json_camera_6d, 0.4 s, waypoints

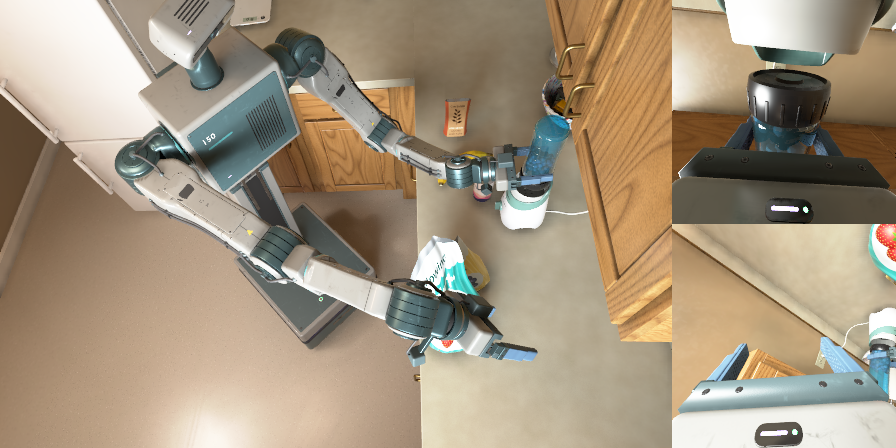R 292 183 834, 85 25 47, -32 -46 83, 104. L 522 -151 1216, 96 -8 -28, 6 -89 45, 72. Camera 2242, -15 -46 -87
{"right": {"position": [0.292, 0.183, 0.834], "rotation": [-0.420, 0.851, 0.315, -0.319, -0.463, 0.827], "gripper": 0.104}, "left": {"position": [0.522, -0.151, 1.216], "rotation": [0.288, 0.449, 0.846, 0.060, -0.890, 0.453], "gripper": 0.072}}

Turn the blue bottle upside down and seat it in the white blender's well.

{"right": {"position": [0.292, 0.183, 0.834], "rotation": [-0.420, 0.851, 0.315, -0.319, -0.463, 0.827], "gripper": 0.104}, "left": {"position": [0.525, -0.136, 1.246], "rotation": [0.289, 0.449, 0.845, 0.060, -0.890, 0.453], "gripper": 0.062}}
